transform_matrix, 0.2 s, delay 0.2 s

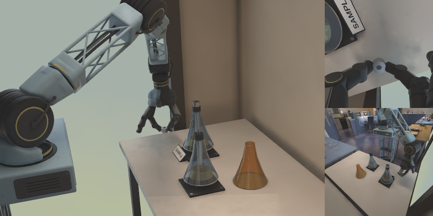R 580 578 84, 1 1 -100, -90 43 0, 19, tips 0 -22 175, 30 102 173, 0 20 176, -30 101 174. Base. Camera 151 -1280 902, 21 91 -36, 97 -25 -7
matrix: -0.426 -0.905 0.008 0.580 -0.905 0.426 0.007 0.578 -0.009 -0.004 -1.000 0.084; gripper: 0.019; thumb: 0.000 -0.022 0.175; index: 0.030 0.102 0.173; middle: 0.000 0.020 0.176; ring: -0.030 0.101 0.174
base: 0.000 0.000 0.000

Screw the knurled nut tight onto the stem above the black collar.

matrix: -0.222 -0.975 0.002 0.584 -0.975 0.222 0.001 0.537 -0.002 -0.001 -1.000 0.178; gripper: 0.005; thumb: 0.000 0.003 0.163; index: 0.030 0.094 0.176; middle: 0.000 -0.016 0.158; ring: -0.030 0.095 0.176
